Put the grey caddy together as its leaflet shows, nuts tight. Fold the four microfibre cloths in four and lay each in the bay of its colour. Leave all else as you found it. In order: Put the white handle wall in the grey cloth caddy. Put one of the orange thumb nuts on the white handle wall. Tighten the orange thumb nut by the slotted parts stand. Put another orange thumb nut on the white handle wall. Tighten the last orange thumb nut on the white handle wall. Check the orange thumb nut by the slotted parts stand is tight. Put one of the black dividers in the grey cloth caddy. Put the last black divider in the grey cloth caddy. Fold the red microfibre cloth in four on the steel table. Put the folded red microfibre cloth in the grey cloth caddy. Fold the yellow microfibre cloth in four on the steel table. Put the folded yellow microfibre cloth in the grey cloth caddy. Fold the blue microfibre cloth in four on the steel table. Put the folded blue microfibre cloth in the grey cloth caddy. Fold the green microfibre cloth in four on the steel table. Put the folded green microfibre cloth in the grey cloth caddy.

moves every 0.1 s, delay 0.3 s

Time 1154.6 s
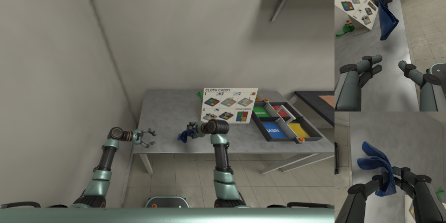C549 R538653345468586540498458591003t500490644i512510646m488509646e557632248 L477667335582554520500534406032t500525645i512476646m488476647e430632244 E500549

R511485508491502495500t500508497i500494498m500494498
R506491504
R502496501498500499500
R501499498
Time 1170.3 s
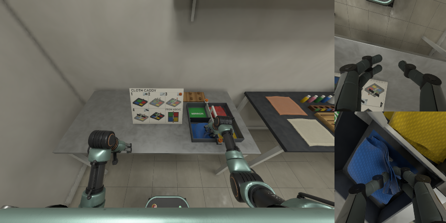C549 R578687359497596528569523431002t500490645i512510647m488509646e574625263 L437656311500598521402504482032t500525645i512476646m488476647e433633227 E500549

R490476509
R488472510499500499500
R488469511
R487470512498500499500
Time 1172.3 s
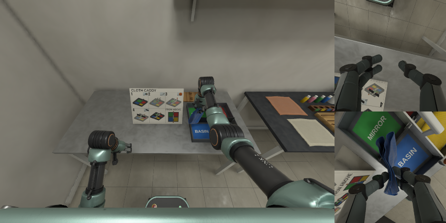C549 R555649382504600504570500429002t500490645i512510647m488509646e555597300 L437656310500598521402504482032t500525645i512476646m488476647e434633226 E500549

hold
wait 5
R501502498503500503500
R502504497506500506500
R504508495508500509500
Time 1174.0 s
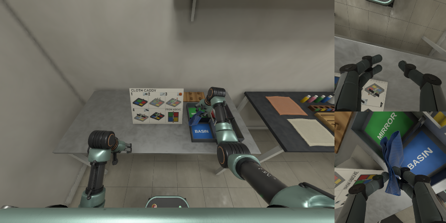C549 R557655380482595526567531433002t500490645i512510647m488509646e565612286 L437656310500598521402504482032t500525645i512476646m488476647e433633226 E500549

R515512484508500507500
R516509482506501505500
R515506483504501503500
R509502489
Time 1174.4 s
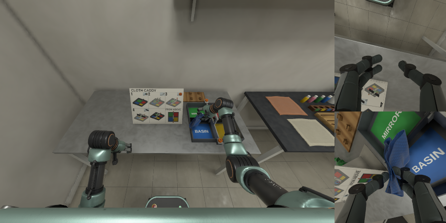C549 R560661377469587539561550439002t500490645i512510647m488509646e573619275 L437656311500598521402504482032t500525645i512476646m488476647e433633226 E500549

hold
hold
hold
R500499499
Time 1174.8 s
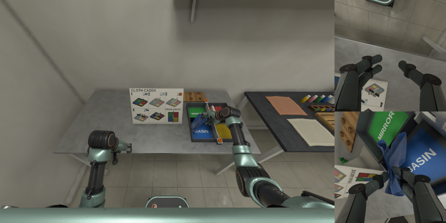C549 R565664372465582545558556441002t500490645i512510647m488509646e580623267 L437656311500598521402504482032t500525645i512476646m488476647e433633227 E500549

hold
hold
hold
hold
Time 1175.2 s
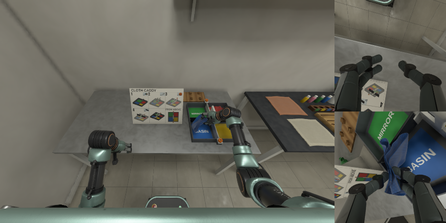C549 R566664371465583544558556441002t500490645i512510647m488509646e581623266 L437656311500598521402504482032t500525645i512476646m488476647e433633226 E500549

hold
hold
hold
hold
hold
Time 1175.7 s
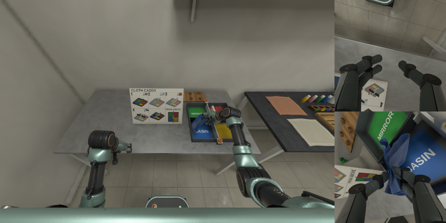C549 R566664372465583544558556441002t500490645i512510647m488509646e580623266 L437656311500598521402504482032t500525645i512476646m488476647e433633227 E500549

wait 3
R504504494500501499500
R509510489500501497500
R514516485499502495500
R514518484499502493500
R512519485497502492500
R510520488496502490500
R508520490494502490500
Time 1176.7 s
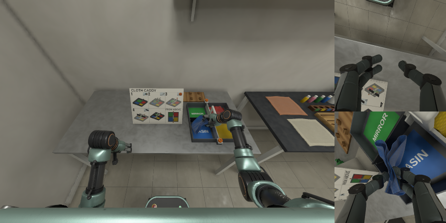C549 R570669367470585544560553439002t500490645i512510647m488509646e582624261 L437656311500598521402504482032t500525645i512476646m488476647e433633227 E500549

R506520491493501490500
R506519492493501490500
R505518493493500491500
R505515495494500493500
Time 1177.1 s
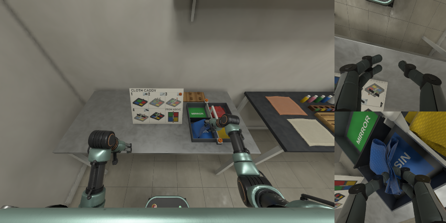C549 R574678363483590539564540435002t500490645i512510647m488509646e579626261 L437656311500598521402504482032t500525645i512476646m488476647e433633227 E500549

R503511496496500494500
R502506497
hold
hold
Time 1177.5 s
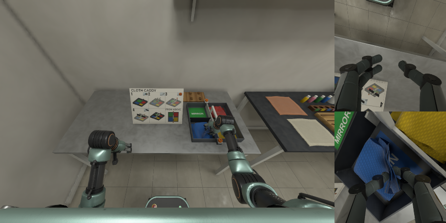C549 R577685360493595530568527432002t500490645i512510647m488509646e575625263 L437656311500598521402504482032t500525645i512476646m488476647e433633227 E500549

hold
Rt500508497i500493497m500494498
R500498499t500503498i500497498m500498499
Rt500498500i500502500m500503500
Rt500496500i500503500m500504500
R500499498499500500500t500496501i500503500m500504500
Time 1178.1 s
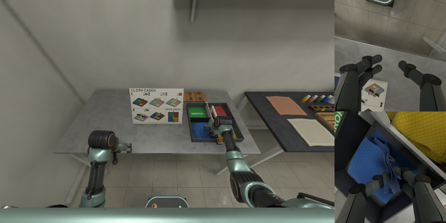C549 R577686360495595530569525432002t500490645i512510647m488509646e574626263 L437656311500598521402504482032t500525645i512476646m488476647e433633227 E500549

hold
Rt500496500i500504500m500504500
hold
hold
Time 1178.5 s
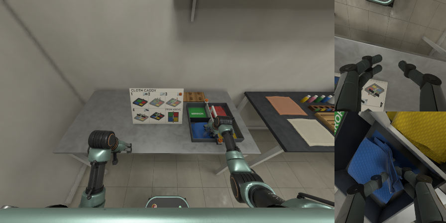C549 R577686360495596529569524431009t500486645i512512647m488513646e574625263 L437656311500598521402504482032t500525645i512476646m488476647e433633227 E500549

R500498499
Rt500498500i500502500m500502500
Ri500502500m500502500
hold
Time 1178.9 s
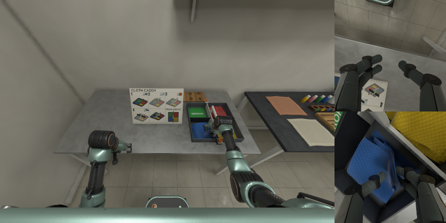C549 R577686360495596529569524431016t500483645i512516647m488516646e575625263 L437656311500598521402504482032t500525645i512476646m488476647e433633227 E500549

R501499499
hold
hold
hold
R501492497501500500500
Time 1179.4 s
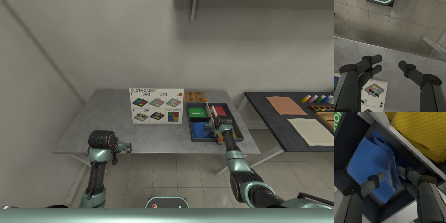C549 R578686360495596529569524431019t500481645i512518647m488518647e575625263 L437656311500598521402504482032t500525645i512476646m488476647e433633227 E500549

R502485495
R505479493499500498500
R507477492497501497500
R505474494497501497500
R503473496497500498500
